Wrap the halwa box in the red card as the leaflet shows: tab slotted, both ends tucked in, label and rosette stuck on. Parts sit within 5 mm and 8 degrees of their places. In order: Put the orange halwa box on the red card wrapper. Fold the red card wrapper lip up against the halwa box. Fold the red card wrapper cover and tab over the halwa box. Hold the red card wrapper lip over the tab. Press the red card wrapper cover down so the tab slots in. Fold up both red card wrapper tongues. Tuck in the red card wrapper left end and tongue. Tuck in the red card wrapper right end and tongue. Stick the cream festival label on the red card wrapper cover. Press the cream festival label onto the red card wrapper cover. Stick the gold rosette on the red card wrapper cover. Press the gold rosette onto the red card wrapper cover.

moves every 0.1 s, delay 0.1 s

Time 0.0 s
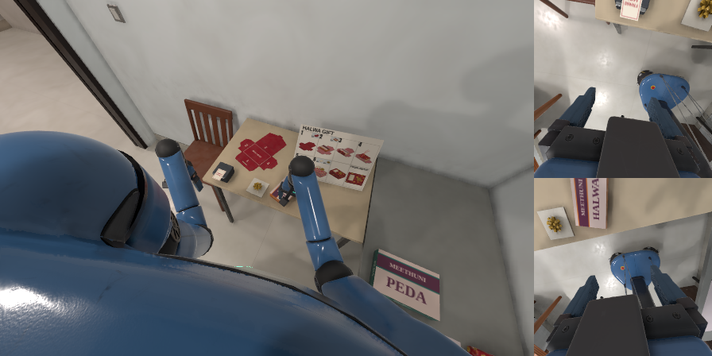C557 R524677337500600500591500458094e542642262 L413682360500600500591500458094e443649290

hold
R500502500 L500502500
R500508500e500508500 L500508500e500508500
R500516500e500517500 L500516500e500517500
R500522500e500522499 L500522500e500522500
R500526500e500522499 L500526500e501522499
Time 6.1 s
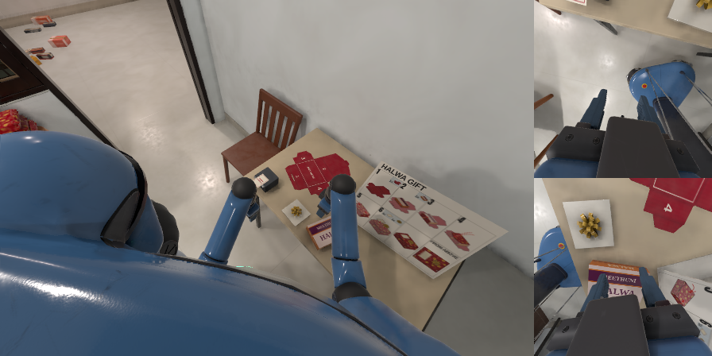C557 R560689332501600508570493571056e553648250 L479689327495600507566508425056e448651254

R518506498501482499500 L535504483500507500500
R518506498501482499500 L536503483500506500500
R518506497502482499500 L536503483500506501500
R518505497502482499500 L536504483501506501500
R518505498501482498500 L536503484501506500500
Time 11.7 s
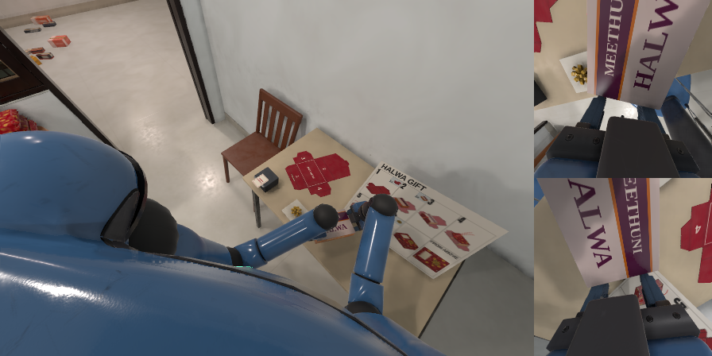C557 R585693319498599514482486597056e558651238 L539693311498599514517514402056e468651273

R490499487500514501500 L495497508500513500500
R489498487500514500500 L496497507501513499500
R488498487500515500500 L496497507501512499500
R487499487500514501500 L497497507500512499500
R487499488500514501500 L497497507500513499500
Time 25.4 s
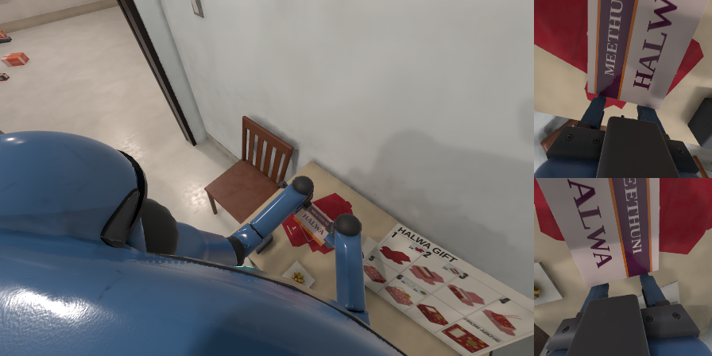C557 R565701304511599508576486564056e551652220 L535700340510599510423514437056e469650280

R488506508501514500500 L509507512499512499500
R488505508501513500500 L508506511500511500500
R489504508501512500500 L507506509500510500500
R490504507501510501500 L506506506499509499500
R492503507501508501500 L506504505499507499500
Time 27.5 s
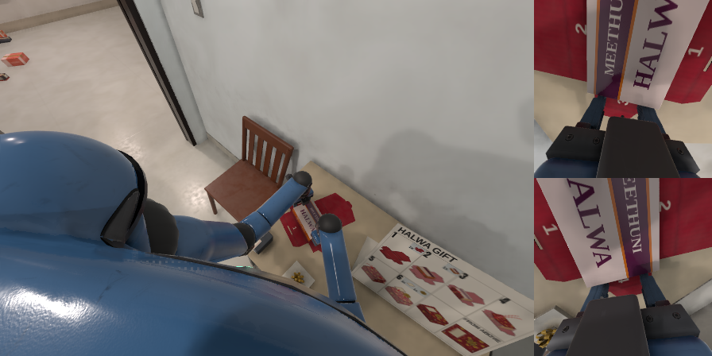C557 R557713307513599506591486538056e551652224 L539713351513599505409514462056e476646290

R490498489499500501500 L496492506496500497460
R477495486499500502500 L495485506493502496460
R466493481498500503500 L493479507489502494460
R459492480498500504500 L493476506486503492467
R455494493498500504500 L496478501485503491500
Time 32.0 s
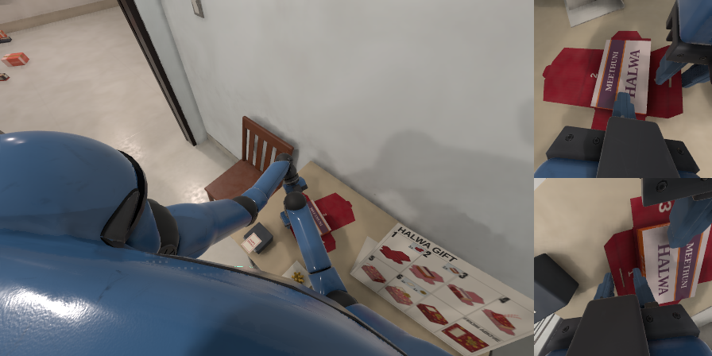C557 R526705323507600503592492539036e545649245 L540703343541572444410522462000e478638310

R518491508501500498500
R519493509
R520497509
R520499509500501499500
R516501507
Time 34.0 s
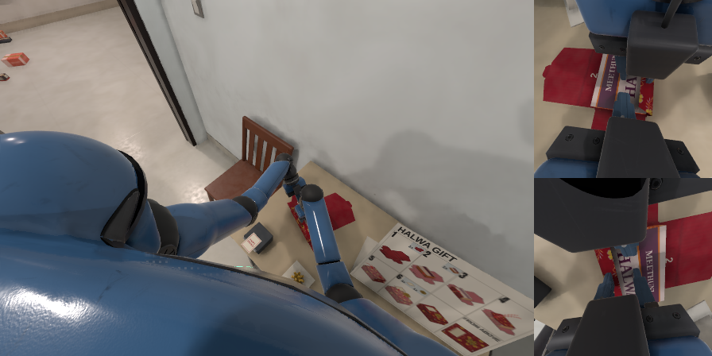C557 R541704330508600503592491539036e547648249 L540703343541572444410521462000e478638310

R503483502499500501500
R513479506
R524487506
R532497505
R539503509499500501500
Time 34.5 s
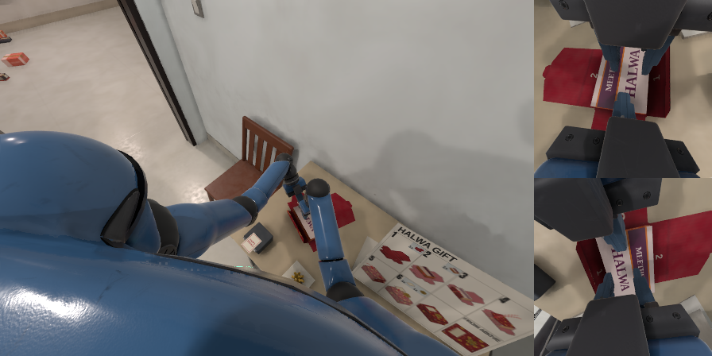C557 R545696330506600503592493539036e549648250 L540703343541572444410521462000e478638310

R543504514499500502540
R544504518499500502500
R543504519499500502500
R543505519499500503500
R543507519499500503500
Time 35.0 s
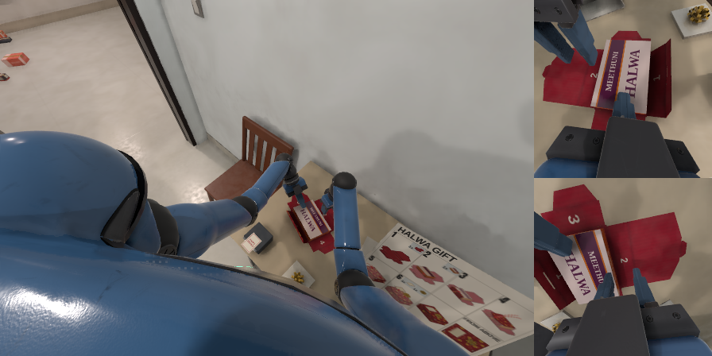C557 R568698337503600501592497539040e556645258 L540703343541572444410521462000e478638310

R542512519499500502500
R539518518499500502500
R534522515
R528524512500500501500
R516524508
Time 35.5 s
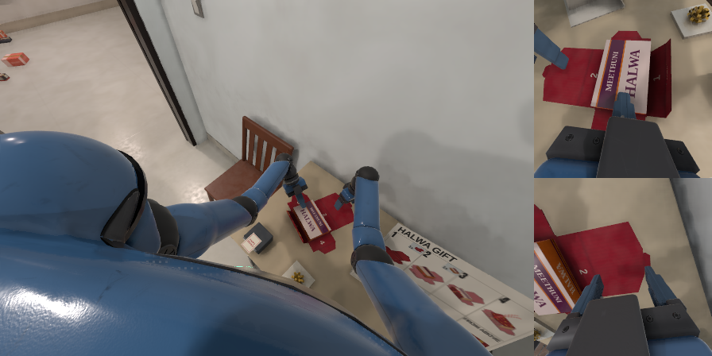C557 R590706347498600499592503539076e567635272 L540703343541572444410521462000e478638309

R505520503
R500514501
R500508501
hold
hold
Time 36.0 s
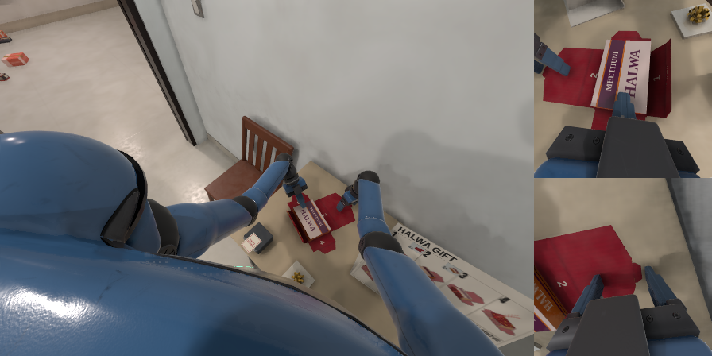C557 R594715348497600499592503539076e571630278 L540703343541572444410521462000e478638310

hold
hold
hold
R500501502
hold
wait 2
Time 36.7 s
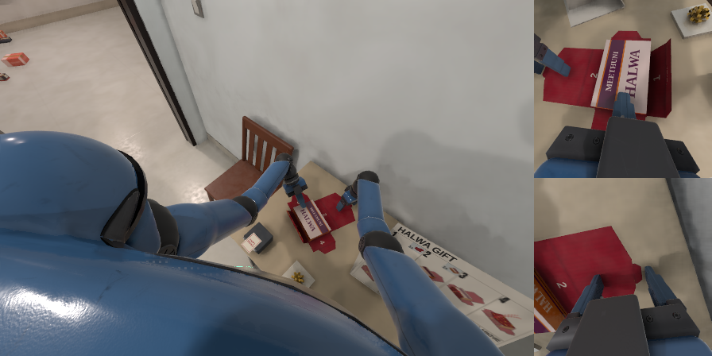C557 R594715349497600499592503539076e571629279 L540703343541572444410521462000e478638310

R499501500
R497501500500499500500
R496501500
R497501500
R498501500
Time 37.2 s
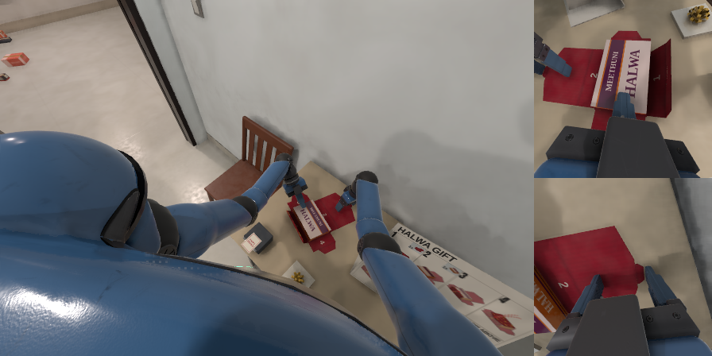C557 R593715348498600499592503540076e570630278 L540703343541572444410521462000e478638310

R499500500
R500498501
R500496501
R502497502
R504500502
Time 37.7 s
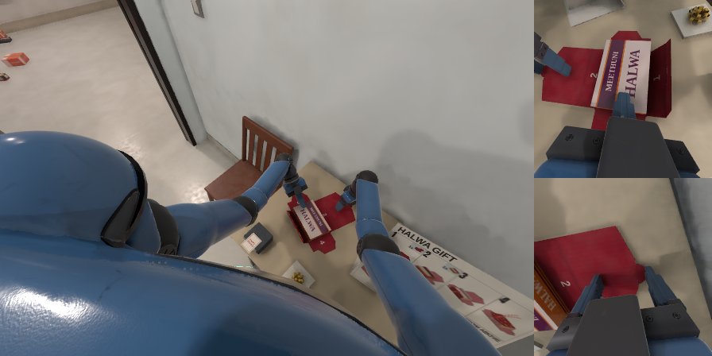C557 R593714348497600499592503540076e570631277 L540703343541572444410521462000e478638310

R504503502
R502505502
R499504500
R497501499
hold
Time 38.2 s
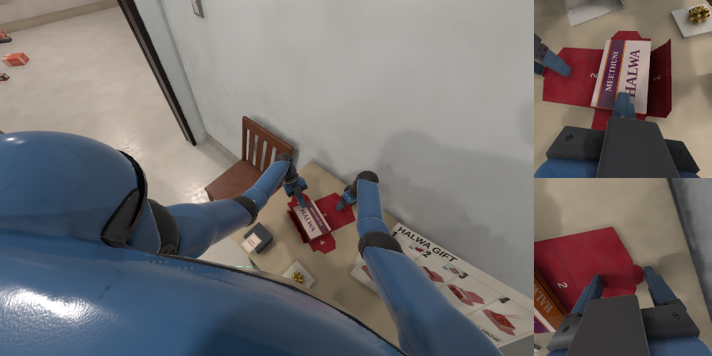C557 R593715349497600499592503540076e571630278 L540703343541572444410521462000e478638310

R498500500
R499500501500500499500
R500500501501500497500
R499499500501500496500
R499499500501500497500
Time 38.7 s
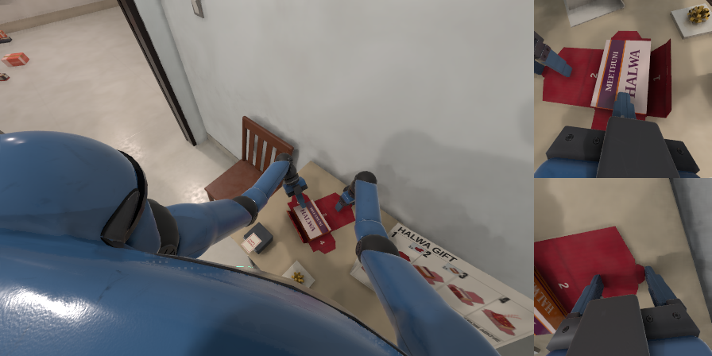C557 R593715348500600500592500540076e569631277 L540703343541572444410521462000e478638310

R499499500501500497500
R500499500502500497500
R499500500502500497500
R498499501501500497500
R498499500501500497500
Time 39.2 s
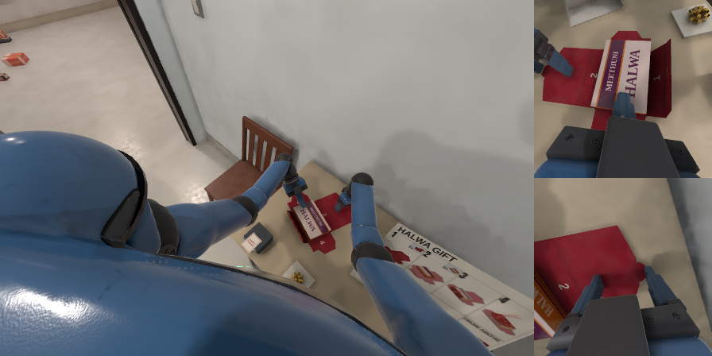C557 R592714348506600503592493540076e567635273 L540703343541572444410521462000e478638310

R498500500501500498500
R497500499
R497500499500500499500
R497501499
R496501499
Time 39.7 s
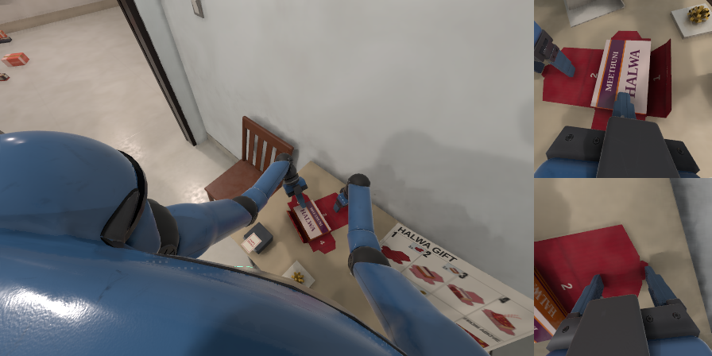C557 R590714347509599504591490540076e565637270 L540703343541572444410521462000e478638310

R495501499499500502500
R495502499498500504500
R496502499498500504500
R497502499498500504500
R498502499498500504500
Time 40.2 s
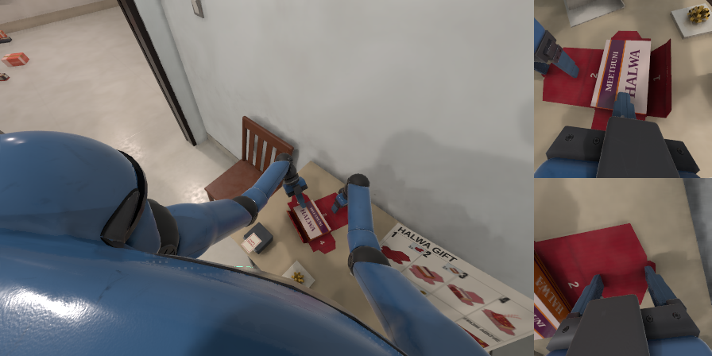C557 R588714346505600502592495540076e565637270 L540703343541572444410521462000e478638310

R500502501
R502501501501500499500
R503498502502500495500
R506498503502500494500
R509498505502500496500
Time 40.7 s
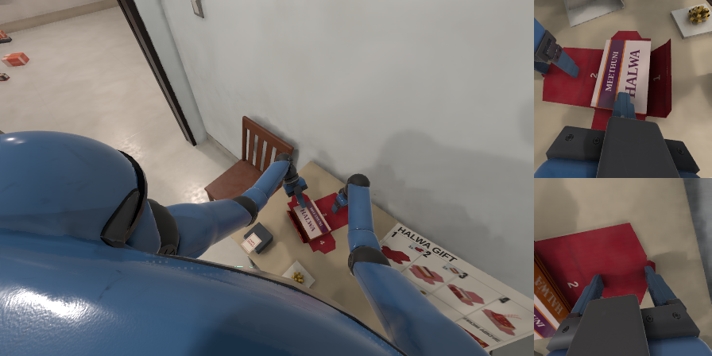C557 R588714346506600503592493540076e565637270 L540703343541572444410521462000e478638310

R512500506
R513501506499500501500
R508501504
hold
hold
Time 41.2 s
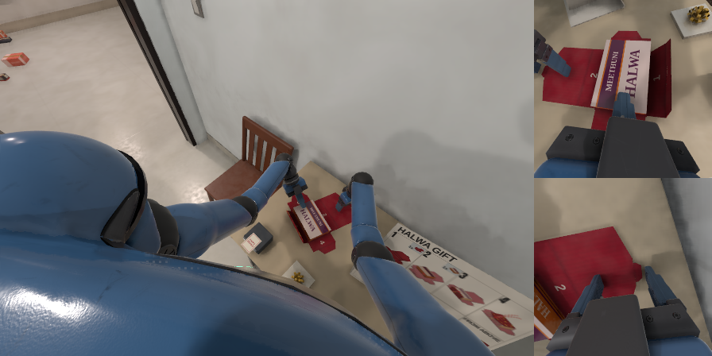C557 R593714349508600503591492540076e567635273 L540703343541572444410521462000e478638309

hold
R503501502498500506500
R504501503495500511500
R504503503496500508500
R501506501
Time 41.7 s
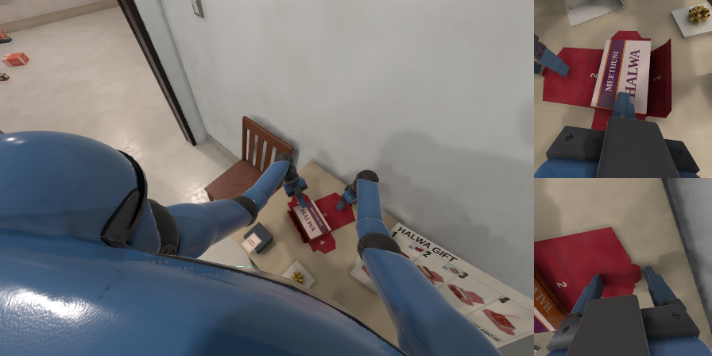C557 R594714349498600499592502540076e570630278 L540703343541572444410521462000e478638310

hold
R499502500
hold
hold
R497501500
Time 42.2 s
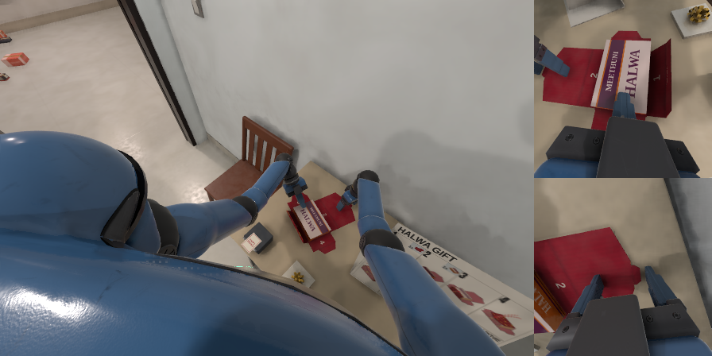C557 R594715349497600499592503540076e572628280 L540703343541572444410521462000e478638310

R494501499
R495501499
R497501499
hold
R499500500
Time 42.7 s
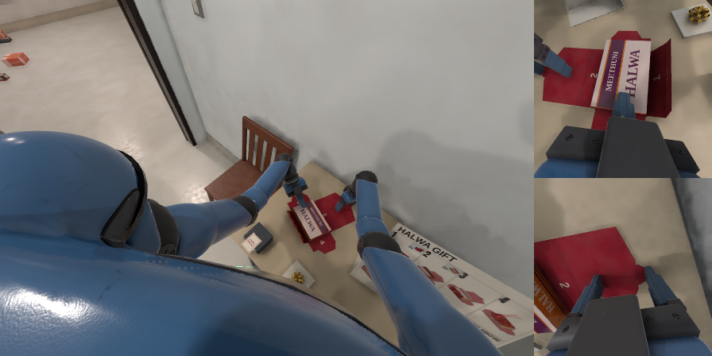C557 R593715349497600499592503540076e570630278 L540703343541572444410521462000e478638310

R499498500
R500496500
R502498501
R504500503
R504502503
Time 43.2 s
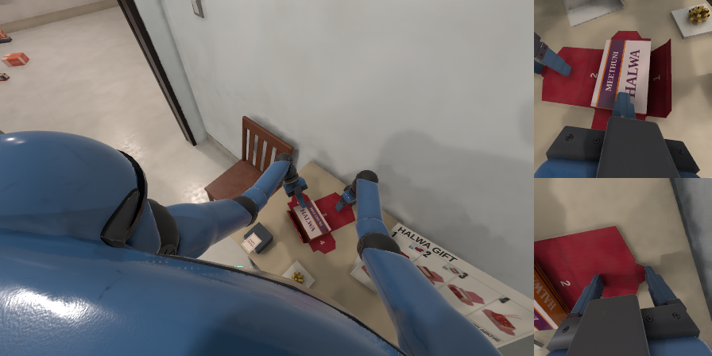C557 R593714348497600498592503540076e570630278 L540703343541572444410521462000e478638310

R502505502
R499504500
R497501500
R497501499
hold
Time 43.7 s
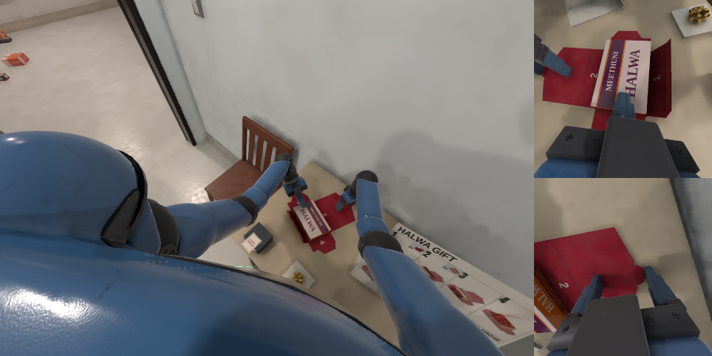C557 R593715349497600499592503540076e571629279 L540703343541572444410521462000e478638310

R499500500501499499500
R499499500501499497500
R499499500501500496500
R499500500501500497500
R499500500501500498500
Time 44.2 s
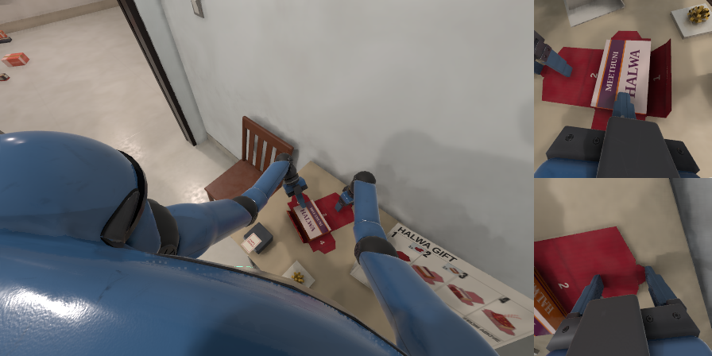C557 R593715348502600501591498540076e569632276 L540703343541572444410521462000e478638310

R498500500501500497500
R498500500501500497500
R497500499501500497500
R496500499501500498500
R496500499501500498500
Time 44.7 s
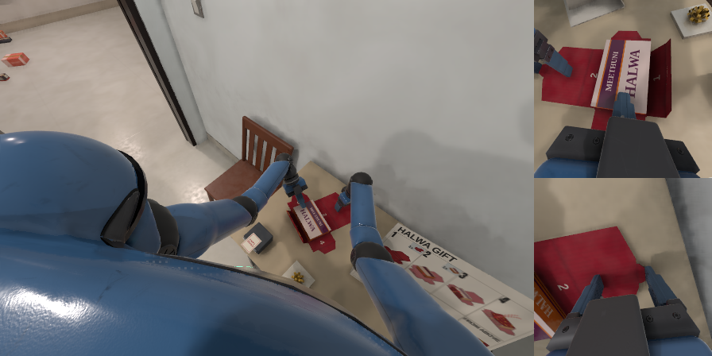C557 R592714348508600503591492540076e566635273 L540703343541572444410521462000e478638310

R497500499
R496500499501500499500
R496501499500500500500
R495501499
R495502499499500502500
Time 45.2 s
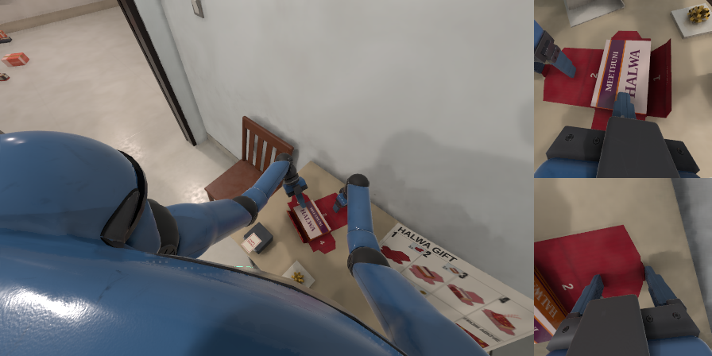C557 R590714347510599504591489540076e564637270 L540703343541572444410521462000e478638310

R495502498498499504500
R496502498498499504500
R497502499498500504500
R498502500498500504500
R499502500499500503500
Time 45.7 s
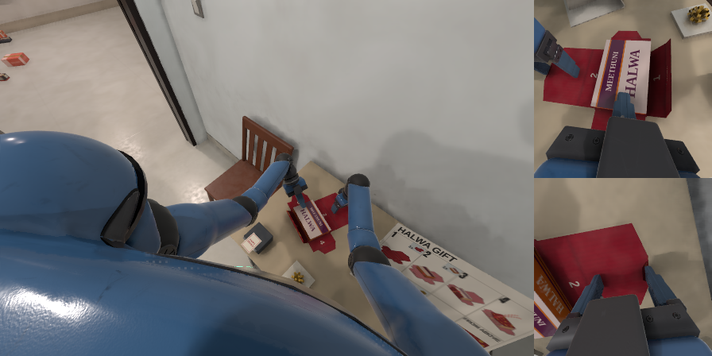C557 R588714346504600501591496541076e565637271 L540703343541572444410521462000e478638310

R501501501500500499500
R503499502502500495500
R506498504502500495500
R510499505502500496500
R512500506501500499500
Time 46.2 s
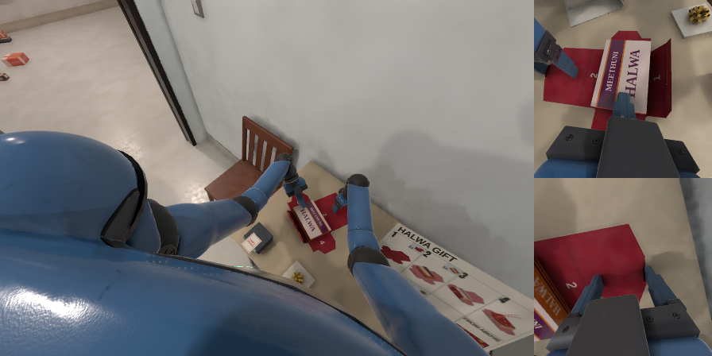C557 R589714347508600503591491540076e565637270 L540703343541572444410521462000e478638310

R512501506499500501500
R509500505
hold
hold
hold
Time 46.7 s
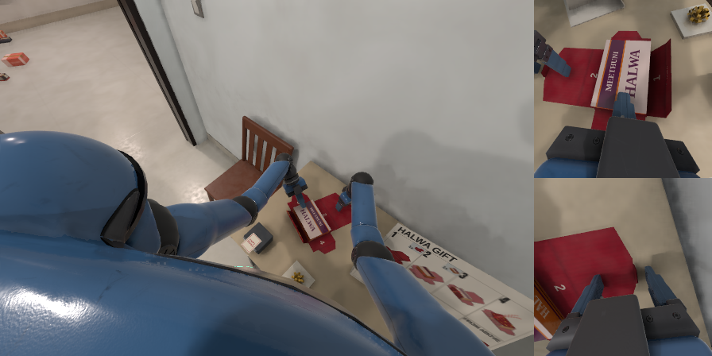C557 R593714349508600503591492541076e567634273 L540703343541572444410521462000e478638310

hold
R496502499497501506500
R492504497495502511500
R493503498497501508500
R495503498499500503500
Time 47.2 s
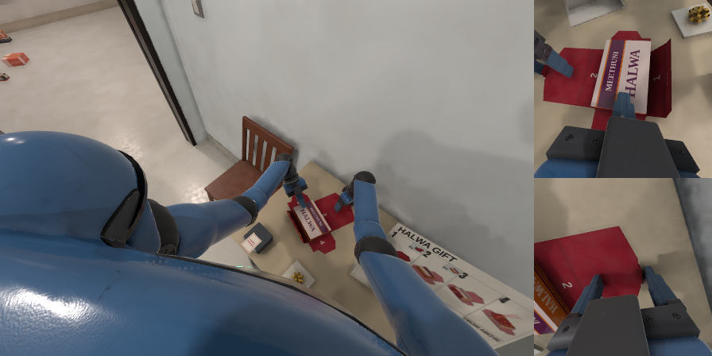C557 R591715348498600499592502539076e569632276 L540703343541572444410521462000e478638310

R495502498
R496501499
R498498500
R499496500
R502499501
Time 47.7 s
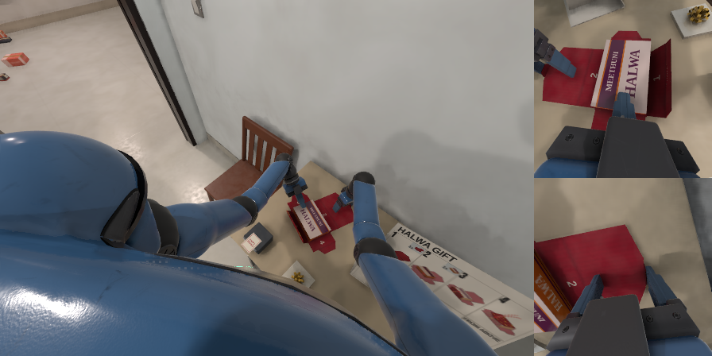C557 R589714347497600499592503539076e568633275 L540703343541572444410521462000e478638310

R504503502
R503503502
R500503501
R498502500
R496501499
